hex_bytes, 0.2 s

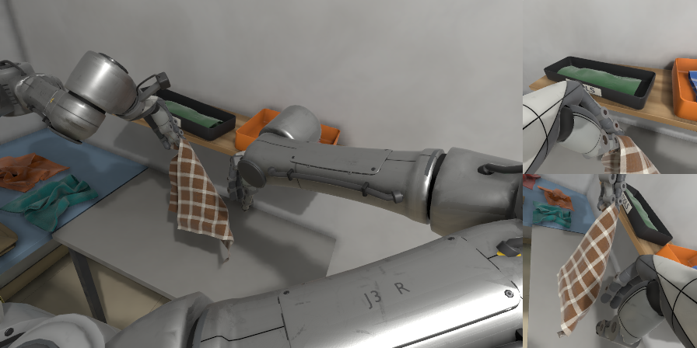R 9 415 495, -2 100 -5, -44 4 90, 27, tips 15 28 134, 26 71 137, 7 72 136, -11 76 133. L -152 350 607, 48 87 13, 26 0 -97, 0, tips 17 -43 135, 27 -52 135, 7 -53 136, -12 -51 132. Base. Camera 752, 7 57 82, 99 -13 0

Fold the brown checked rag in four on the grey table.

7FF8308287FC8158439208008008007EA8077F980080080080082F7F7800800800800800800FFF800800800800800800800800800800800800800800800
